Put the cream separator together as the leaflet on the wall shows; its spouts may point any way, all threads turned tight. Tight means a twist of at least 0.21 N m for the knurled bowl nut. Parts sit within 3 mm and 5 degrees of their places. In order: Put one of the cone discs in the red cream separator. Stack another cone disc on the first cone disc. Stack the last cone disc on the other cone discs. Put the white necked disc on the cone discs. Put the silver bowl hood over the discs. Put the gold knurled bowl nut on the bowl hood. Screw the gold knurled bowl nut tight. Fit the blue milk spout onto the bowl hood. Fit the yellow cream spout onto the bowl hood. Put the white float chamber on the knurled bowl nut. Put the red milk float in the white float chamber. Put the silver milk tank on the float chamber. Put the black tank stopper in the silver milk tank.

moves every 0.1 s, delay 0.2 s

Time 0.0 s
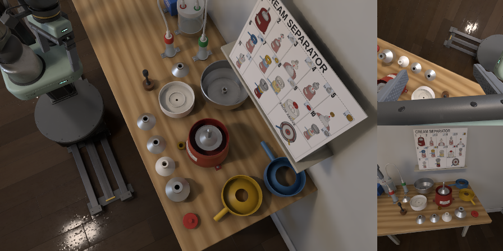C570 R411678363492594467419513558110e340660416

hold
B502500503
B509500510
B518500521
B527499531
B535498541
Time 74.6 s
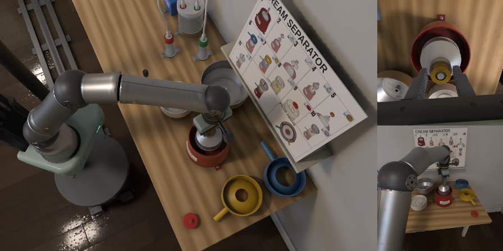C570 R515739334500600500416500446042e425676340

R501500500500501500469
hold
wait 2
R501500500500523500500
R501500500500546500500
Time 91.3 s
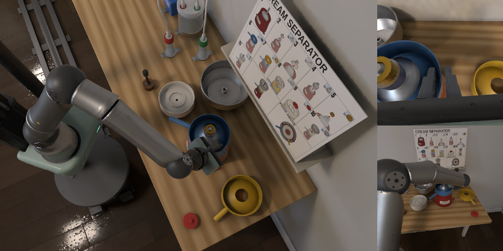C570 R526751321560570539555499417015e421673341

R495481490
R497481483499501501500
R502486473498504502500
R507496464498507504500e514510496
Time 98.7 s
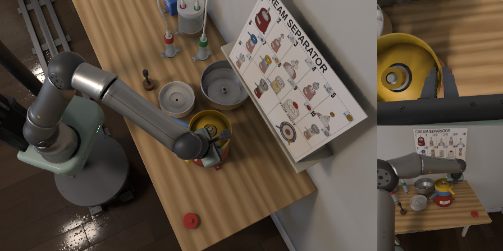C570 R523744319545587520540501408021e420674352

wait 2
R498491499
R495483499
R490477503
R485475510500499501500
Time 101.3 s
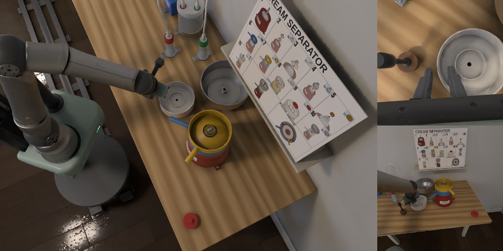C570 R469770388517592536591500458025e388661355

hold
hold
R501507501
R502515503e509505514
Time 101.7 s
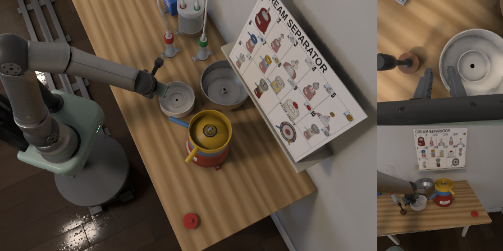C570 R469771389517592537591500458025e389661356

R502519505
R502519505500499500500
R502515502
R501509502
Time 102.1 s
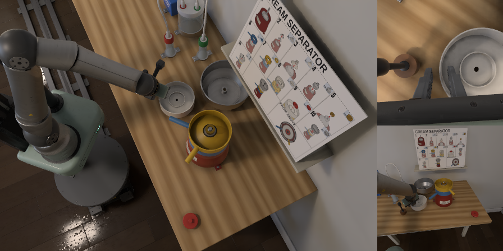C570 R469777390517592537591500458025e392663361

hold
hold
R500500500500500500475
R500500500
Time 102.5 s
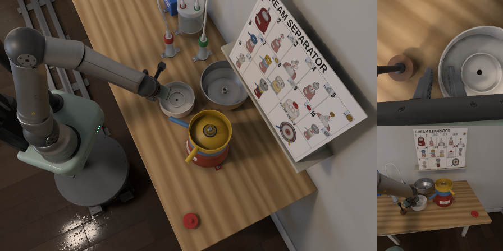C570 R470781391516592537591500459025e395664363

hold
hold
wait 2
R500491500
R500481500
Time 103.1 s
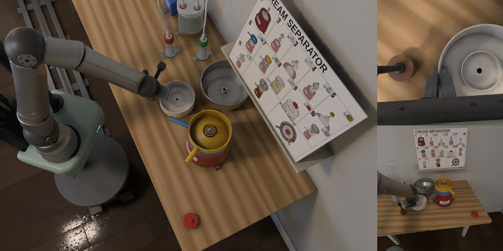C570 R470781391516592537591500459004e395664363

R502469499500502500500
R504459497500504500500
R505451495500504500500
R507448493500504500500
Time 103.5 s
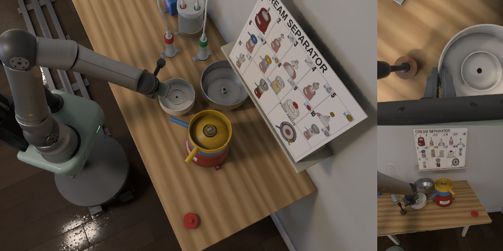C570 R470773391517592537591500458004e391662359

R510448491500505500500
R512449488500505500500
R514451484500505500500
R516453480500505500500
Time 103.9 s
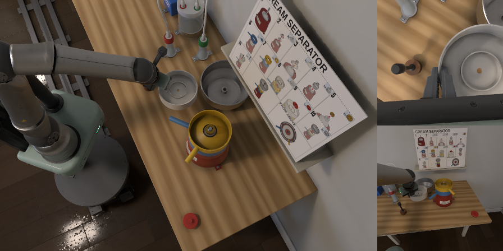C570 R473753388519592536588501452004e382658348

R519456476500505499500
R522461472500505499500
R526468467500504500500
R529476462500504500500e520505519
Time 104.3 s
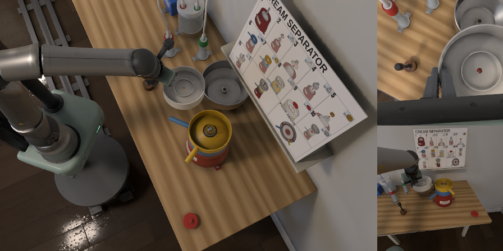C570 R480729379522591534583500444004e380658344

R530488459500505500500
R530498459500505500500
R528508461499505500500
R522515468499504499500
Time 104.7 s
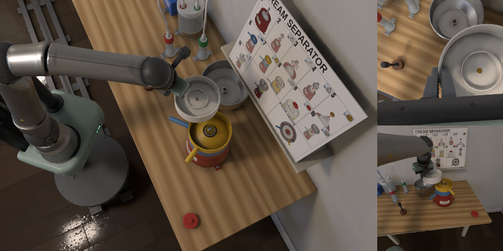C570 R492718363524592532579501439004e388660351

R514516479500503499500
R508514488
R504508495
hold
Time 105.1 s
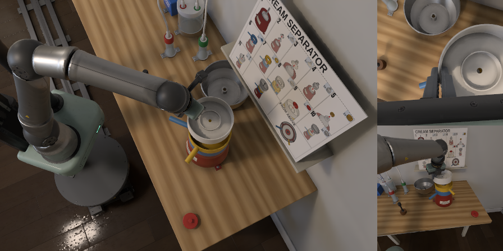C570 R502724348526592531575501434004e400664354

hold
hold
hold
R499503499
R498508498499500500500
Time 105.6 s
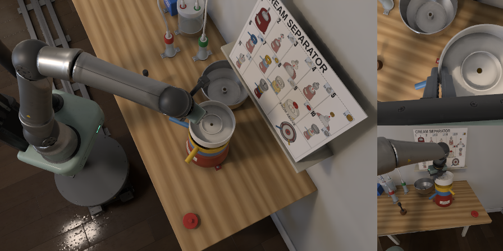C570 R503726347526592531575501434004e402664354

R499511499
R499512500
R500510500
R500507499
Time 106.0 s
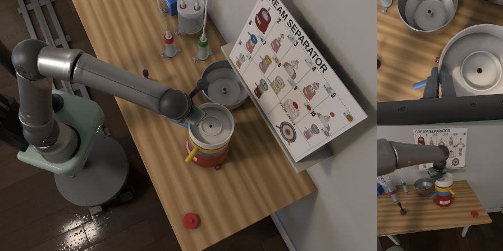C570 R503730347526592530575501434004e402664354

hold
hold
hold
R500500501500500500520
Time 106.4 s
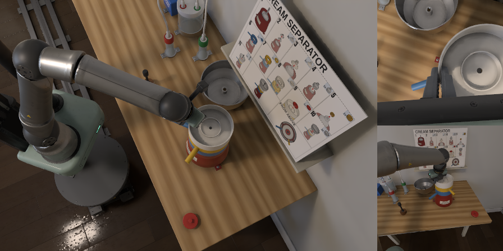C570 R503732347526592530575500434004e402665355

hold
hold
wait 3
R499493498
R498484496
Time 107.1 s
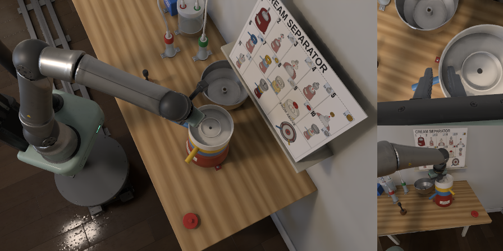C570 R503732347526592530575500434024e402665355

R497479492
R496479486500501500500
R495484475500504500500
R495492464500508500500
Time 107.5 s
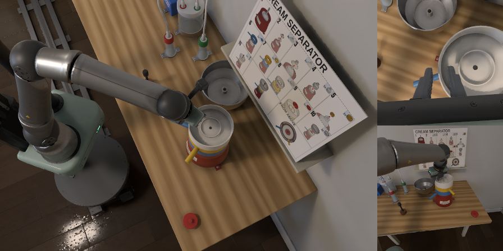C570 R502726345526592530575500434024e401664353

R496500456500511499500
R496507452500512499500e504501495
R496512450500513500500
R497517451500513500503
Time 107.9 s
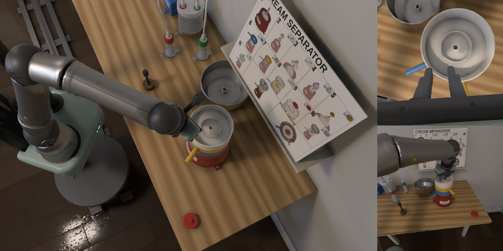C570 R500722330530592527567500426024e399663349

R496521452500513500500
R497524454500513500500
R498527456500512499500
R498530457500512499504
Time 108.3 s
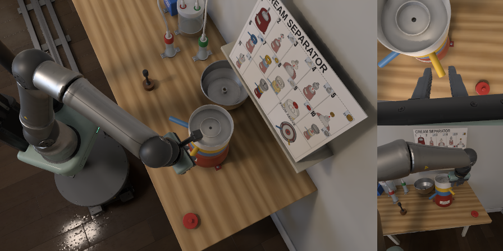C570 R498729308535591521551500414027e404664347

R498532459500513499500
R498535462500513500500e524512494
R499536463499513500500e525514494
R500538465499513500500e524515491
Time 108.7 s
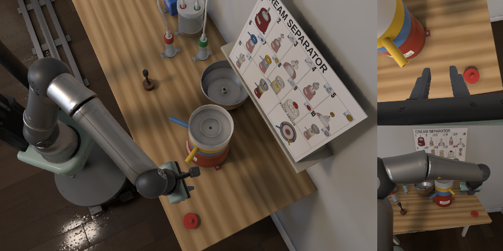C570 R498741291538591515536500407031e413668343

R499538468500512499500e523516489
R499539471500512499503
R499535476499511499500
R500528482499509499500
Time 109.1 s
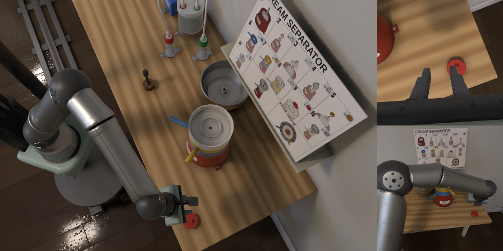C570 R497759273541591507515500401031e424675339

R501521488500506500500
R501515493
R500507497500501500500
hold
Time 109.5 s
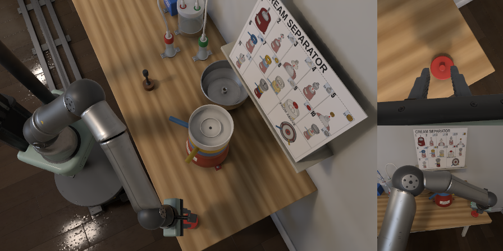C570 R498772265542591501501500400034e431681335

hold
hold
R502508501
R505515501
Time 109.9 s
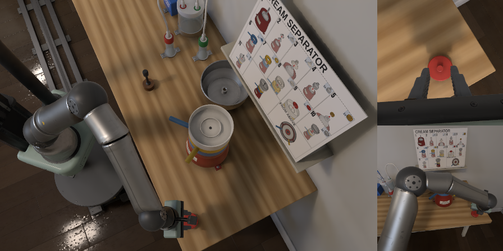C570 R498774264542591500500500400034e432682334

R506519500
R505518500
R504515501
R502509501
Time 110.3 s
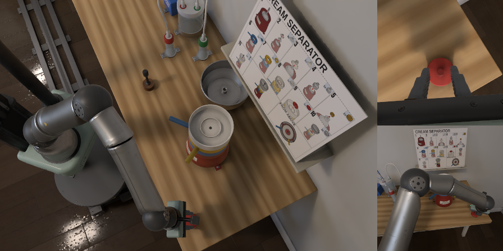C570 R500781264542591500500500400034e435684333

R501504500
R500501500
R500500500
R500500500500500500466
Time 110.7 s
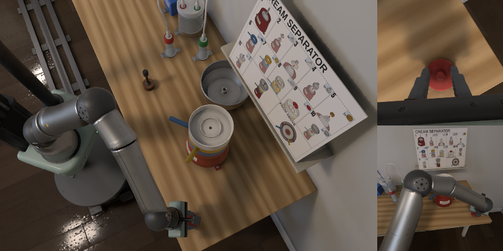C570 R500784265542591500500500400034e437686333

R500500500
hold
hold
hold
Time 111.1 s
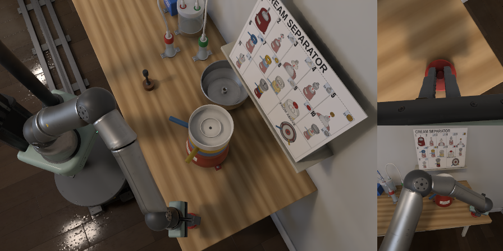C570 R500784265542591500500500400013e437686333

hold
R500492501e499498505
R501482502500499500500
R502471506499497500500
R502462511500496500500
R504456517500494500500
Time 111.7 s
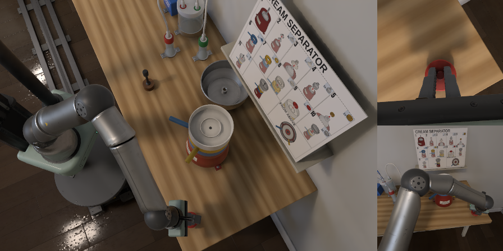C570 R501779265542591501502500400013e436685334

R505453521500493500500
R506453525500493500500e481485514
R506454527500493500500e483488514
R507456530501492501500
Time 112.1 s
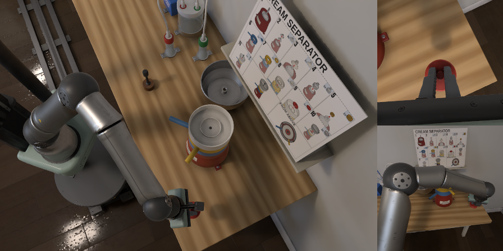C570 R502759273542590504511499401013e427677339

R507457532501492500500
R508459533500493500500
R508460535500493500500
R509463537500493500500
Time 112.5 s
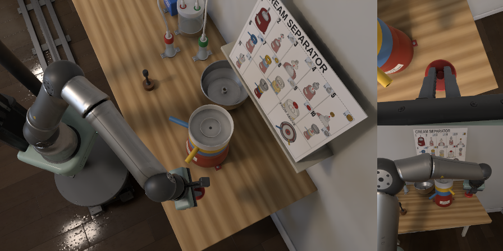C570 R505739287541591509522500402013e419672344

R509465539500493500500
R510469543500492500500
R511473545501492500500e496499512
R512481548501493500500
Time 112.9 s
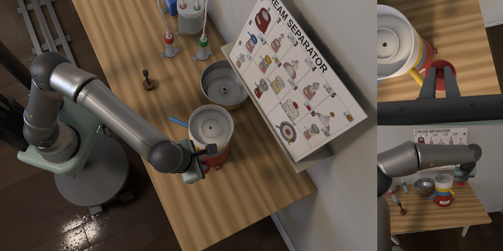C570 R509723304540591513533499405013e412668348

R512490550500493500500
R511500545500493500500
R509509537500494500500
R506513525500496500500
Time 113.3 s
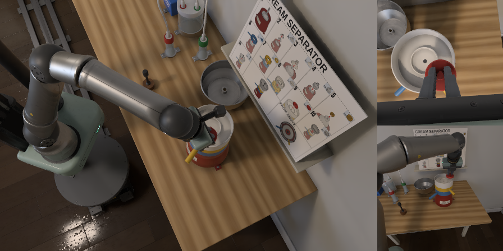C570 R514716326538591518543500410013e410668354

R503511514
R501507505
hold
R500500500
